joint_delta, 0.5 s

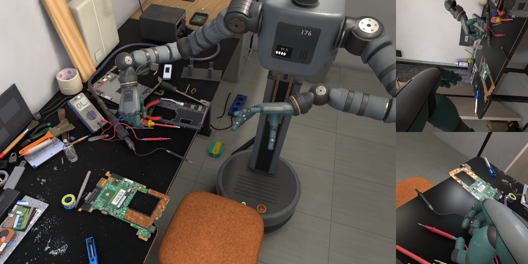R joints -14 44 42 87 79 -85 -39, 323 -443 77, -7 24 -97, 97 25 0, 9, tips 17 29 106, 18 62 108, 6 43 74, -9 40 66, -21 39 59. L joints 71 43 -96 137 6 -41 21, 369 -54 197, 70 -26 -67, 9 96 -28, 96, tips 12 14 122, 21 -106 124, 4 -106 126, -13 -107 122, -38 -123 85. Torso joints 711. Camera 1020 -11 907, -64 -21 -74, -32 95 1

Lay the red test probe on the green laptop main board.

R518456445464517514436498t500503501i500501500m500501500r499500500l500500501 Lt500500500i499500500m500500500r500500500l500500500
